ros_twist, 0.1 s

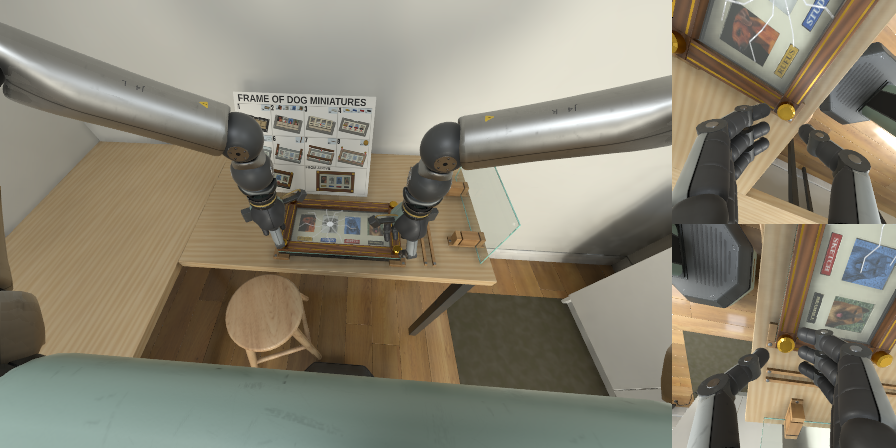R 474 -134 85, 3 2 -100, 96 27 3, 33, tips 0 -26 145, 23 24 146, 0 24 146, -23 24 146. L 475 186 88, 2 1 -100, -88 -47 -3, 33, tips 0 26 145, 23 -24 147, 0 -24 147, -23 -24 147. Base. Head 4 54. Camera 128 5 646, 58 4 -82, 7 -100 0

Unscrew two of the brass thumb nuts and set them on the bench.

right_twist: {linear: {x: 0.009, y: 0.006, z: -0.069}, angular: {x: 0.00, y: 0.04, z: 0.00}}
right_gripper: {position: 0.033}
right_thumb: {thumb_x: 0.000, thumb_y: 0.000, thumb_z: 0.000}
right_index: {index_x: 0.000, index_y: 0.000, index_z: 0.000}
right_middle: {middle_x: 0.000, middle_y: 0.000, middle_z: 0.000}
right_ring: {ring_x: 0.000, ring_y: 0.000, ring_z: 0.000}
left_twist: {linear: {x: -0.005, y: -0.004, z: -0.064}, angular: {x: 0.04, y: 0.01, z: -0.04}}
left_gripper: {position: 0.033}
left_thumb: {thumb_x: 0.000, thumb_y: 0.000, thumb_z: 0.000}
left_index: {index_x: 0.000, index_y: 0.000, index_z: 0.000}
left_middle: {middle_x: 0.000, middle_y: 0.000, middle_z: 0.000}
left_ring: {ring_x: 0.000, ring_y: 0.000, ring_z: 0.000}
cmd_vel: {linear: {x: 0.000, y: 0.000}, angular: {z: 0.00}}
head: {pan: 0.00, tilt: 0.00}
